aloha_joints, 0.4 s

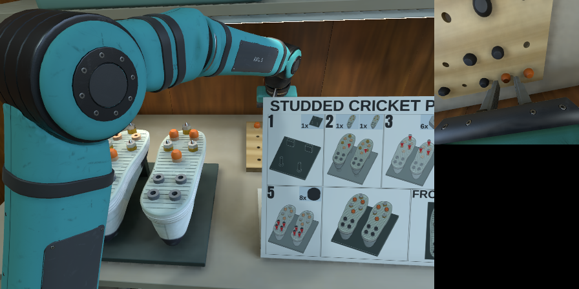R joints 47 19 89 11 56 -34, 651 -588 44, 29 -9 -95, 30 95 0, 31. Base. Camera -83 -265 478, 82 -15 -55, -21 -98 -5
[0.825, 0.327, 1.560, 0.185, 0.984, -0.600, 0.28, 0.000, 0.000, 0.000]

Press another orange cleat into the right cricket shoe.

[0.822, 0.336, 1.568, 0.186, 0.966, -0.601, 0.28, 0.000, 0.000, 0.000]
